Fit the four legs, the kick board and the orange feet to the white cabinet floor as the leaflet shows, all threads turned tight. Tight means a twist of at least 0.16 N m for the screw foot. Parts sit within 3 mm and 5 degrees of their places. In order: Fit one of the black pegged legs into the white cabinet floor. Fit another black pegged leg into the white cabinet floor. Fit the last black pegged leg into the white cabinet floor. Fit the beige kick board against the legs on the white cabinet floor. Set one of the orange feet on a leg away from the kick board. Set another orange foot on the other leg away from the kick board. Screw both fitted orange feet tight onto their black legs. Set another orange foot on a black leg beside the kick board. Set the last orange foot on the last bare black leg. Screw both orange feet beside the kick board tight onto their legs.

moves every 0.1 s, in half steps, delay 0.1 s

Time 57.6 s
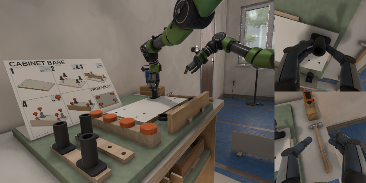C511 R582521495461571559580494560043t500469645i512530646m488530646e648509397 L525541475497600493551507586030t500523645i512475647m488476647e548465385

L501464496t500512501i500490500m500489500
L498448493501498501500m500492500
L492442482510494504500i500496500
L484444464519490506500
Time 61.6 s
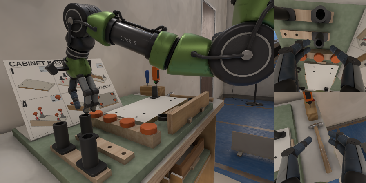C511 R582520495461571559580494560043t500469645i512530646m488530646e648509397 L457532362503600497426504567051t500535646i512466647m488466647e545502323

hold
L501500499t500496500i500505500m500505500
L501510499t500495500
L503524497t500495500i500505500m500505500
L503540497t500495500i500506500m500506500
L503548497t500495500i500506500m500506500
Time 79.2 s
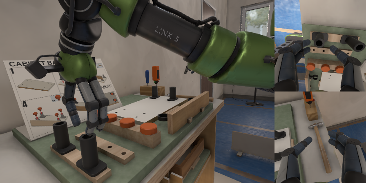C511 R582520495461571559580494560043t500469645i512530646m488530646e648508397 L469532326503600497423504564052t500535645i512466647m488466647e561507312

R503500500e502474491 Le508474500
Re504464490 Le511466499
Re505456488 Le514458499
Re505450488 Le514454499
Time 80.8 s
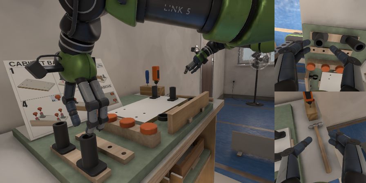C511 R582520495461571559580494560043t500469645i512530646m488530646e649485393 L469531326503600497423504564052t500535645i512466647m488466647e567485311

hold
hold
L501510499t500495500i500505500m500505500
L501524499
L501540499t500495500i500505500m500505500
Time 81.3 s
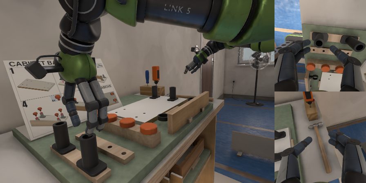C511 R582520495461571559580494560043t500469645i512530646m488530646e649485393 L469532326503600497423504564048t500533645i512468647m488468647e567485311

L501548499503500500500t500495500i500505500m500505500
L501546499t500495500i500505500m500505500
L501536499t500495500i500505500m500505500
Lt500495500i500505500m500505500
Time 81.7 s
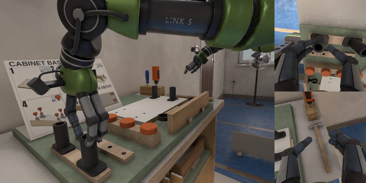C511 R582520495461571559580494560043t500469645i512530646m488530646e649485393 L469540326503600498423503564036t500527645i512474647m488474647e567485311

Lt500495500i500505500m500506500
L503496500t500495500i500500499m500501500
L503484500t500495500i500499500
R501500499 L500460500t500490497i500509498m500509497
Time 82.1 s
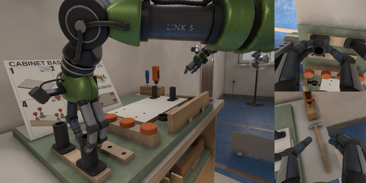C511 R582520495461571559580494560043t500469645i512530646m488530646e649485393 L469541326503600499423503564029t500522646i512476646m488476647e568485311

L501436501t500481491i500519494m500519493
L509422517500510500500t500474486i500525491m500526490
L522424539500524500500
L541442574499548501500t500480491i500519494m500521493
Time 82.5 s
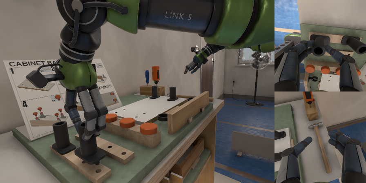C511 R582520495461571559580494560043t500469645i512530646m488530646e649485393 L470532327503600498425503566024t500519644i512479646m488477646e567485311

L556464608499568501500t500482492i500517494m500520493
L568482631500584500500t500479491i500519493m500522492
L574492645500592500500t500476489i500522492m500524491
L576496649500596500500t500475488i500523491m500526490
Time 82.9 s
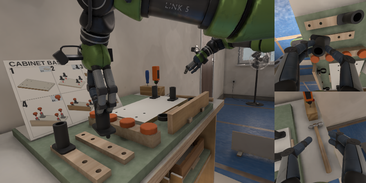C511 R582520495461571559580494560043t500469645i512530646m488530646e649485393 L478526344501600497454503589024t500519644i512479646m488477646e569485313

L578498652500596500500
L578500652500596500500
L577502650500596500500
L576510649499594499500
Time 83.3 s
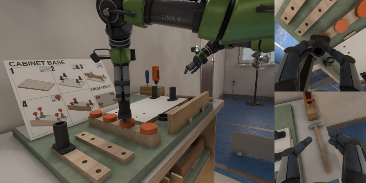C511 R582520495461571559580494560043t500469645i512530646m488530646e649485393 L490526369498600495505505600024t500519644i512479646m488477646e566484317

L572518641499590499500
L563522621500578497500
L552522598500564497500
L536518568500544497500
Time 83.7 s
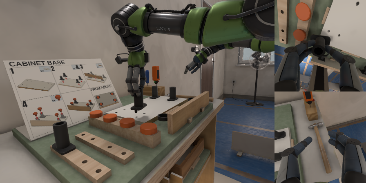C511 R582521495461571559580494560043t500469645i512530646m488530646e649485392 L501529390496600495551506586024t500519644i512479646m488477646e560483325

L523512540501526499500
L511504518
L505500507500506500500t500480492i500518494m500521493
L501498501500502500500t500483494i500516495m500519494
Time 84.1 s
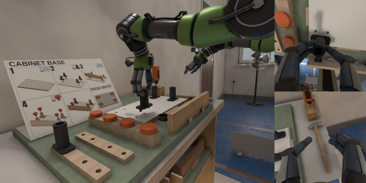C511 R582521495461571559580494560043t500469645i512530646m488530646e649485392 L505531397496600495564506577024t500519644i512479646m488477646e559482328

hold
hold
L494504503
L489510506500498500500
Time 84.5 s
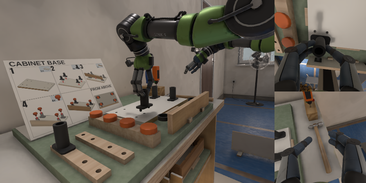C511 R582521495461571559580494560043t500469645i512530646m488530646e649485392 L505531398496600495564506577024t500520645i512479646m488478646e558482328

L481516512500496500500
L477522517
L479528514500496500500
L485530511
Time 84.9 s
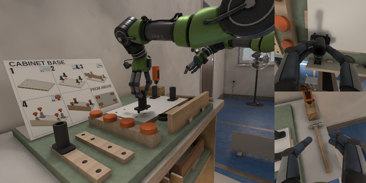C511 R582520495461571559580494560043t500469645i512530646m488530646e649485392 L502534400497600495563506578024t500520645i512480646m488478646e556480331

L493530505
L499530501
L501526499
L501522499
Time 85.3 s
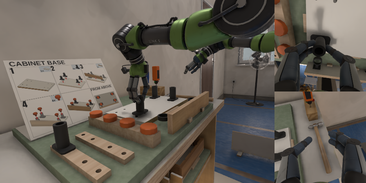C511 R582521495461571559580494560043t500469645i512530646m488530646e649485392 L500539401497600495562506578024t500520645i512480646m488478646e555480331

hold
L501506499
Lt500479491i500517493m500520493
Lt500476489i500520492m500522492
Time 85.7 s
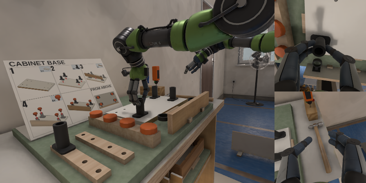C511 R582520495461571559580494560043t500469645i512530646m488530646e649485392 L500541401496600495562506578024t500520645i512479646m488478646e555480332

Lt500474487i500522491m500525490
Lt500474488
Lt500487495i500511496m500513496
L501502499t500501500i500500501m500501500
Lt500502500i500499500m500499500
L501500499t500503500i500498500m500498500
L501496499t500503500i500497500m500497500
L503488497t500508501i500492500m500492500
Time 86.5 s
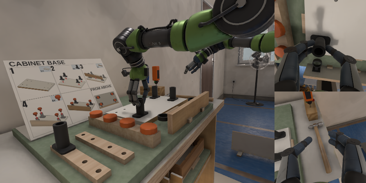C511 R582521495461571559580494560043t500469645i512530646m488530646e649485392 L500541401496600495562506578030t500523644i512477646m488475647e555480332

L503474497t500511501i500489500m500490500
L503456497m500493500
L495444490507494507500i500495500
L483440477524484519500t500503500
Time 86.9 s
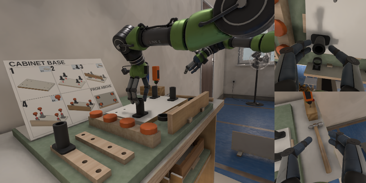C511 R582520495461571559580494560043t500469645i512530646m488530646e650485392 L500537401496600495562506578049t500533645i512467647m488466647e555480331

L461448451540466531500
L435462425553446540500
L414474401559430542500
L398482386559418540500
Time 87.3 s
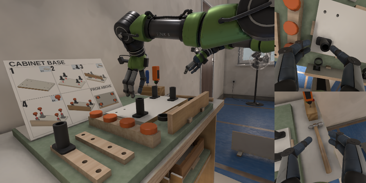C511 R582521495461571559580494560043t500469645i512530646m488530646e649485392 L493529394479597514545497589052t500535645i512466647m488466647e568485317

L389488381551414527500
L384494381540410512500
L381500381526410492500
L379506383514410472500
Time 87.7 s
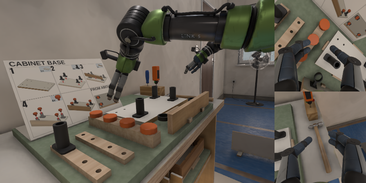C511 R582520495461571559580494560043t500469645i512530646m488530646e649485393 L475527376458587524502474597052t500535645i512466647m488466647e576485311

L378512387505410453500
L378516390496410439500
L389518399489416431500
L405514414484428431500
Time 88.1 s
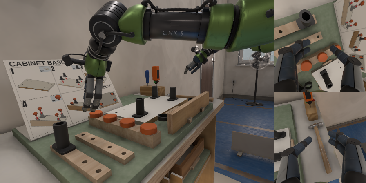C511 R582520495461571559580494560043t500469645i512530646m488530646e649485393 L456530358474596509450479584052t500535645i512466647m488466647e559483316

L430508434484444446500
L455502457490464467500
L479500476495480485500
hold
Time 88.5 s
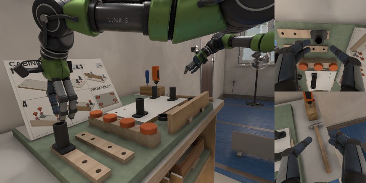C511 R582521495461571559580494560043t500469645i512530646m488530646e649485392 L445532348501600499425502566052t500535645i512466647m488466647e542478318

hold
hold
L500498500
hold
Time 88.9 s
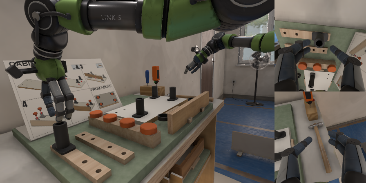C511 R582520495461571559580494560043t500469645i512530646m488530646e650485392 L445532347503600499423503564052t500535645i512466647m488466647e541478318

hold
hold
hold
hold
hold
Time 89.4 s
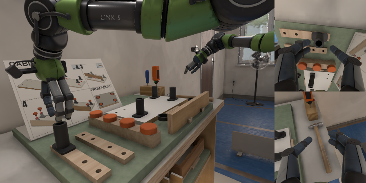C511 R582520495461571559580494560043t500469645i512530646m488530646e649485392 L444532347503600498423503564052t500535645i512466647m488466647e541478318

L503498500
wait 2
R501500490505490494500 L504510498t500495500i500505500m500505500
R498500479511476485500 L503524497
R491502459521454471500 L503540497499500499500i500505500m500505500
R486502441530436457500 L501548499t500496500i500505500m500505500
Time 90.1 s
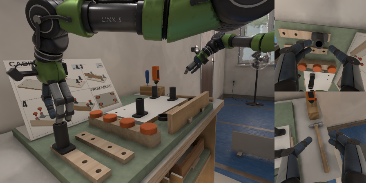C511 R582521492460570558572485568043t500469645i512530646m488530646e650485392 L445535347503600498423503564043t500531645i512470647m488470647e541478318

R481504426537420447500 L501544499t500496500i500505500m500505500
R479506419541412443500 L503534500t500496500i500505500m500505500
R479506416545408441500 Lt500496500i500505500m500505500
R480506415547406442500 L503508500t500496500i500505500m500505500
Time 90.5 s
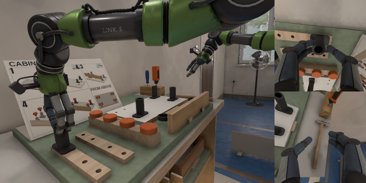C511 R578522480455570555526452584043t500469645i512530646m488530646e651485390 L445541347503600498423504564033t500526645i512476647m488476647e541477319

R480506415548406444500 Lt500496500i500501500m500505500
R480504417548406447500 Lt500496501i500499500m500500499
R477504418548406449500 Lt500499501i500499500m500499500
R479506416550406451500 Lt500491497i500510497m500510497
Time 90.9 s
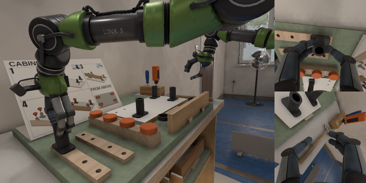C511 R574523466449571549467431565043t500469645i512530646m488530646e655485388 L445542347503600498423504564029t500523646i512476647m488476647e541477319

R479506416551406452500 L501492499t500481491i500519494m500519494
R480506417554404455500 L501482499t500473486i500525490m500526490
R480506417554404458500 L501458499i500523491m500524491
R480504417557404460500 L503438503t500480491i500519493m500520493
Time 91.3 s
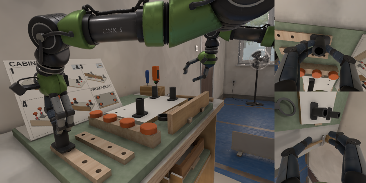C511 R570524453443571541427434514043t500469645i512530646m488530646e662484387 L445540347503600498423504564024t500520644i512479646m488478646e541478319

R479506416559404462500 L511424518500510503500t500483493i500516495m500518494
R479506416561406466500 L523424537499522501500
R480506417559406467500 L540442572499546501500
R480506420555406469500 L558464603500566500500
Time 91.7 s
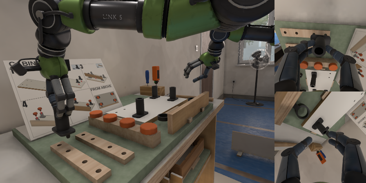C511 R566525439438572533424455454043t500469645i512530646m488530646e670482389 L447528352502600497430503572025t500521644i512479646m488478646e542478320

R481504426546408466500 L573482628500582500500
R481502432536412466500 L581492640500590500500t500480492i500519494m500520493
R483502436525414463500 L581496646500594500500t500477490i500521492m500522492
R483502439517414464500 L583498647500596500500t500474488i500523491m500524490
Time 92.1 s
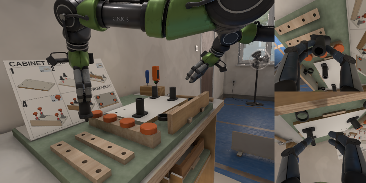C511 R563526427440578518452483414043t500469645i512530646m488530646e674482392 L459526373500600496471504596024t500520644i512479646m488479646e543478325

R483502441510412466500 L583500647500596500500
R482502443506410470500 L584504646499596499500
R483502444502410474500 L582512645499592499500m500524491
R482502443499408480500 L579518639499588499500
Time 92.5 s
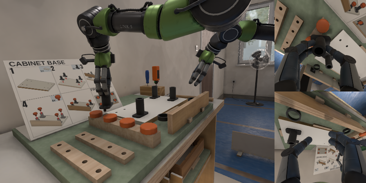C511 R560527417452588495497492400043t500469645i512530646m488530646e672482392 L471527397497600495524506597024t500520644i512479646m488479646e541475335

R482502443495408488500 L568522618499576499500
R483504444493408493500 L554520595499562499500
R485510451494412500500 L539516565500542497500
R488518460497420506500 L525508538501526499500
